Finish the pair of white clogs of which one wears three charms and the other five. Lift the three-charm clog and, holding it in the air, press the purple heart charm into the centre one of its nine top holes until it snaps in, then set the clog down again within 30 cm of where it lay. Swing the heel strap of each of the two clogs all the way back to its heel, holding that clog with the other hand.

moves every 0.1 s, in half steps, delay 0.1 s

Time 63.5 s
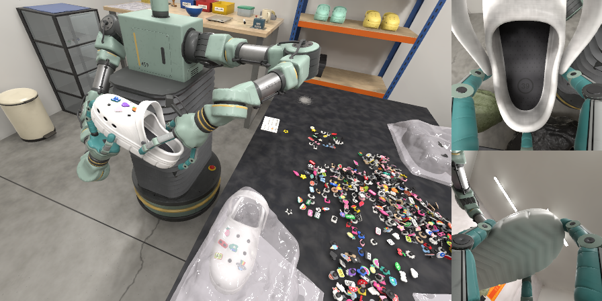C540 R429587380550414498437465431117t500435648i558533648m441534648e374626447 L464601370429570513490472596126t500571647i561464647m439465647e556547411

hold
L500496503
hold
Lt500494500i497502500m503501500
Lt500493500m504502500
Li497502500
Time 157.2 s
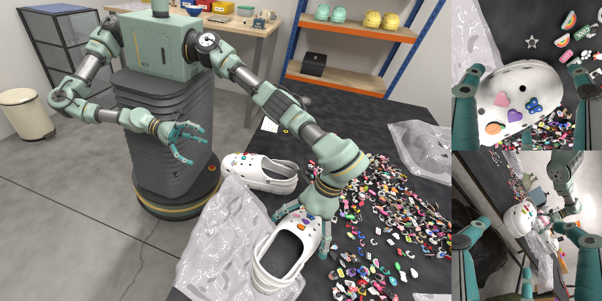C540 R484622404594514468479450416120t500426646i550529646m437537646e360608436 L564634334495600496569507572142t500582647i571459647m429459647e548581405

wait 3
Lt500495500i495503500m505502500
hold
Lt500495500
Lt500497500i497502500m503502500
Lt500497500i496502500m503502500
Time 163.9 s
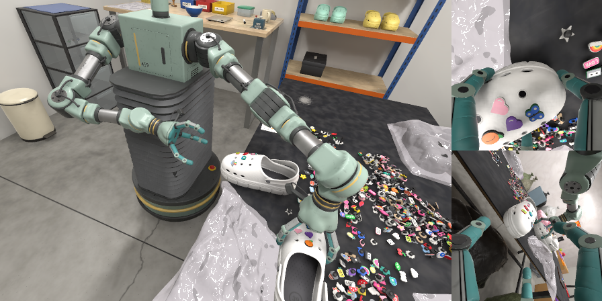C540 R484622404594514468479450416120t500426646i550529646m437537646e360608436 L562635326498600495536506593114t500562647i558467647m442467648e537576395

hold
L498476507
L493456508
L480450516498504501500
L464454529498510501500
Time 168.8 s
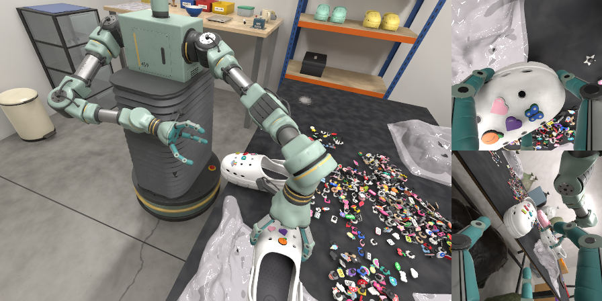C540 R484622404594514468479450416120t500426646i550529646m437537646e360608436 L545628323498600494530506595114t500561647i558467647m442467648e538581396

L582508532
L560518524499506498500
L534528514499504498500m545521495
L515532509
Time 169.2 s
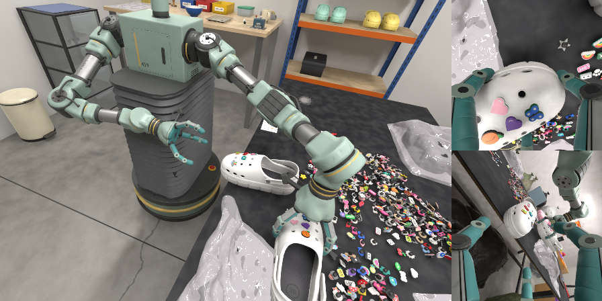C540 R484622404594514468479450416120t500426646i550529646m437537646e360608436 L559629328497600494535507593114t500561647i558466647m442467648e543579400

L504528505
L499520506
L498510504
hold
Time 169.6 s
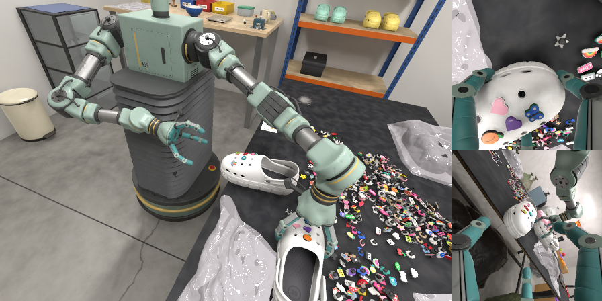C540 R484622404594514468479450416120t500426646i550529646m437537646e360608436 L561635329498600494536507593114t500561647i558466647m442467648e543582401

hold
hold
hold
hold
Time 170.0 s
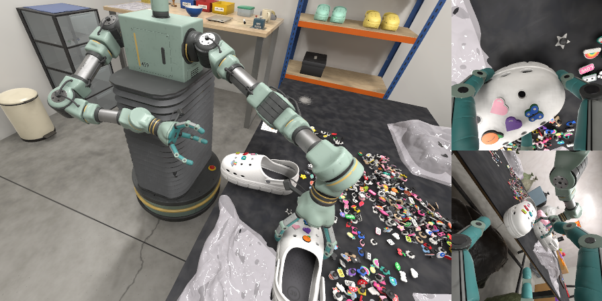C540 R484622404594514468479450416120t500426646i550529646m437537646e360608436 L561635329498600494536507593114t500561647i558466647m442467648e543582400

hold
L497496502
hold
hold
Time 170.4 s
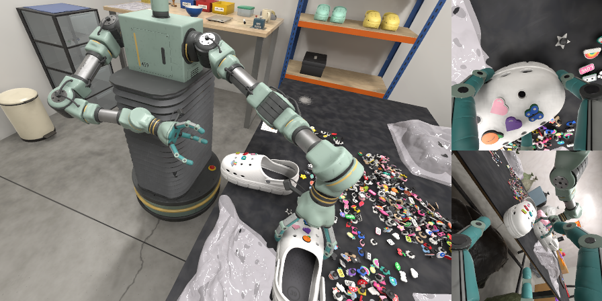C540 R484622404594514468479450416120t500426646i550529646m437537646e360608436 L561635329498600494536507593114t500561647i558466647m442467648e543582400

hold
Lt500485500i477511501m524510501
Lt500499500i500500501m500500501
Lt500501500i501499500m499499500
Lt500503500i502499500m498499500
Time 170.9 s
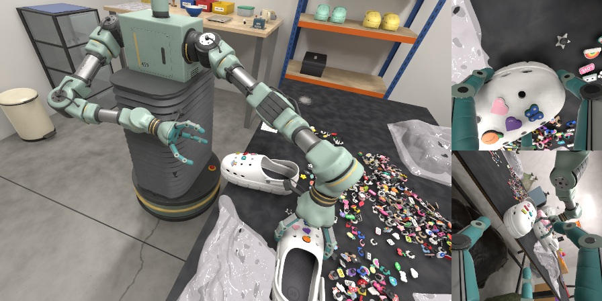C540 R484622404594514468479450416120t500426646i550529646m437537646e360608436 L561635329498600494536506593116t500562647i559466648m441466648e543581400

Lt500503500i502499500m498499500
Lt500511500i507496500m493496500
Lt500518499i510494499m490494499
Lt500515499i508495499m492495499
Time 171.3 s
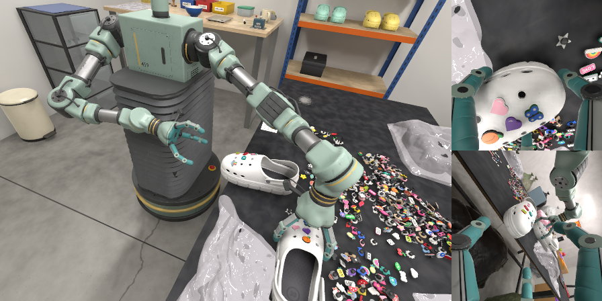C540 R484622404594514468479450416120t500426646i550529646m437537646e360608436 L561636329498600494536507593125t500567647i563464648m437464648e543582400

hold
hold
hold
hold
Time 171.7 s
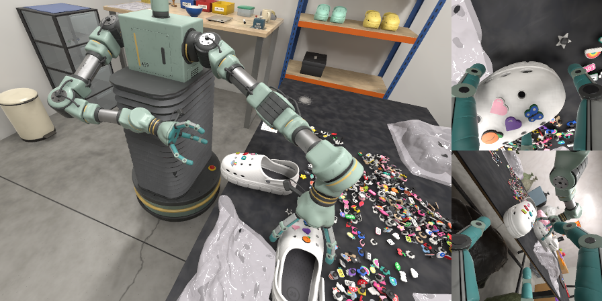C540 R484622404594514468479450416120t500426646i550529646m437537646e360608436 L561635329498600493536507593142t500582646i571459646m429459647e543582400

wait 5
L499496506
hold
hold
L499464506
L499432508
L500406510
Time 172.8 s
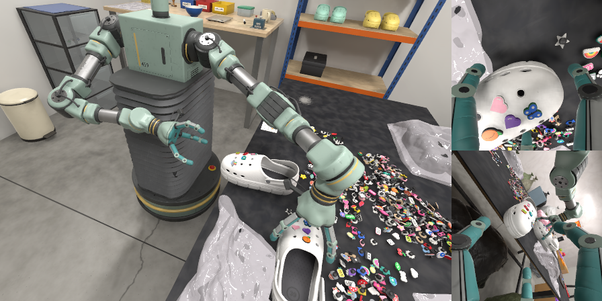C540 R484623404594514468479450416120t500426646i550529646m437537646e360608436 L561633329498600493536507593142t500582646i571459646m429459647e543581401

L498400514
L490404529501504502500
L478414546502508503500
L460438572502514503500
